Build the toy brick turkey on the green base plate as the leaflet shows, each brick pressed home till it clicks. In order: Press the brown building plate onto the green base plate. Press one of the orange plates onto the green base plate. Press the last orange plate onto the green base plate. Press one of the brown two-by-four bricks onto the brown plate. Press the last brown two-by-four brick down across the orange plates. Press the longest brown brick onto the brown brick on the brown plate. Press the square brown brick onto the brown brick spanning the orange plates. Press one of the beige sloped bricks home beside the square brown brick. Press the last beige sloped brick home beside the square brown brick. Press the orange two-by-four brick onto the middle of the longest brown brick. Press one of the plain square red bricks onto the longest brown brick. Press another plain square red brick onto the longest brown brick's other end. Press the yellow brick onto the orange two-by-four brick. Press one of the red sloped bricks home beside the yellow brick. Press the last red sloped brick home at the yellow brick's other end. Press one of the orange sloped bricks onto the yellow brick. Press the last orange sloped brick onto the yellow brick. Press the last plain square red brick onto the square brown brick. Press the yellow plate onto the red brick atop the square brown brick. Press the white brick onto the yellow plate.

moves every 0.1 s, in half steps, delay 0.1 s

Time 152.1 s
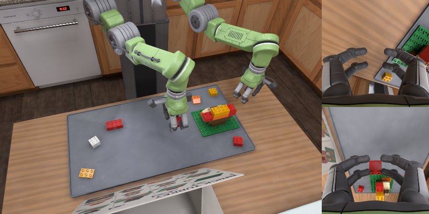C550 R517676382499600500472500596021t518482630i518518631m482520632r482480632e469630441 L592689423500600500424500435034t518525631i518475631m482476631r482525631e547636485

R606482546m500495497
R595484540m500494497r500506497 L497498500
R573490533500498497500
R549494522
R521500511r500507497
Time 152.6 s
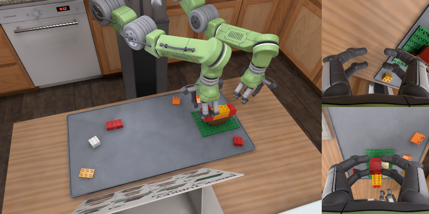C550 R541673392499600500472500596021t518482630i518518631m482520631r482480632e484625442 L592690423500600500424500435034t518525631i518475631m482476631r482525631e547636485

Rm500493497
R496498502r500507496
Rm500493496
Rm500492496r500508496
Rr500508496
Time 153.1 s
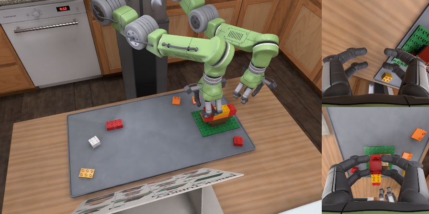C550 R543673392500600500472500596021t518482630i518518631m482520631r482479631e486625442 L591689423500600500424500435034t518525631i518475631m482476631r482525631e547636485

hold
R494498501r500509496 L496498502
Rm500491496
Rr500509495
hold
Rr500510495
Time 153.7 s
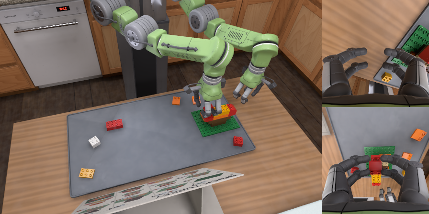C550 R543673392500600500472500596021t518482630i518518631m482520631r482479631e485625442 L591689423500600500424500435034t518525631i518475631m482476631r482525631e547636486

R499508504m500490495
R501524506
R501530506r500511495
R500524503m500489495
R500514503
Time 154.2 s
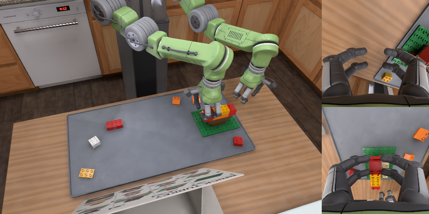C550 R543678393500600500472500596021t518482630i518518631m482520631r482479631e485626443 L591689423500600500424500435034t518525631i518475631m482476631r482525631e547636486

R499510502
R499506502r500512494
Rm500488494
L499498502
Rr500513494
Rm500487494
R496508502
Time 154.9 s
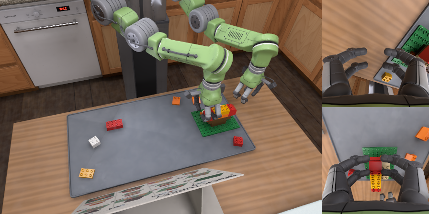C550 R544680393500600500472500596021t518482630i518518631m482521631r482480631e485627443 L591689423500600500424500435034t518525631i518475631m482476631r482525631e547636486

R496518502
R496524502r500514494
R498528503m500486494r500514494
R498526503
R496526505m500485495r500514495
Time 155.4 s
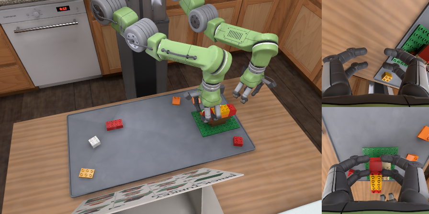C550 R544681393501600499472501596021t518482630i518518631m482522629r482480630e485628443 L591689423500600500424500435034t518525631i518475631m482476631r482525631e547636485

R496518505m500484496
R496506505m500483496
R496500505m500483496r500515496
hold
Rm500483495
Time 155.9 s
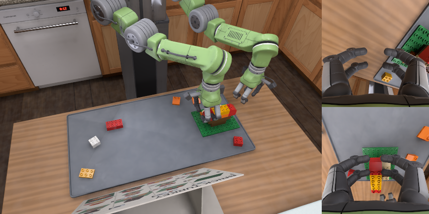C550 R544681393501600500472500596021t518482630i518518631m482521630r482480630e485628443 L591689423500600500424500435034t518525631i518475631m482476631r482525631e547636485

hold
Rm500483494r500516494
Rt500494500i500506500m500489494r500510494
Rt500488502i500512500m500496495r500504495
Rt500489500m500498495r500501495
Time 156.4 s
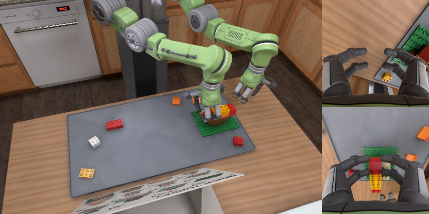C550 R544680393501600500472501596023t518480631i518519631m482520632r482479632e485628443 L591689423500600500424500435034t518525631i518475631m482476631r482525631e547636485

Rm500500497r500500497
Rm500502498r500498498
R496498502t500499500m500504500r500497500
Rm500506501r500495501
R497498500m500507503r500493503
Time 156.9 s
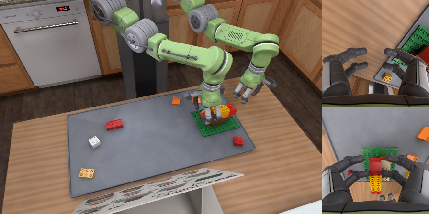C550 R544681393500600500472500596045t518469631i518530631m482522627r482477627e485628443 L591689423500600500424500435034t518525631i518475631m482476631r482525631e547636486

Rm500506503
Rr500496502
hold
Rm500501500
Rm500501500r500499500
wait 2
R498486503t500504500i500495500m500495500r500505500 L487486500500504500500
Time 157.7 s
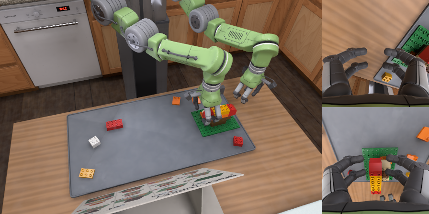C550 R544681393500600500472500596045t518469631i518530631m482530631r482470631e485628443 L591689423500600500424500435034t518525631i518475631m482476631r482525631e547636486

R495474504500498500500 L471474498500510500500
R479470504500486500500t500505500 L439472494498520499500
R455478506500468500500t500502499i500497499m500497499r500502499 L410482489500530500500
R420494512500442500500t500506498i500492497m500492497r500507497 L390492486501536498500
R393512514500422500500t500499500i500499500m500499500r500501500 L381500484500540500500
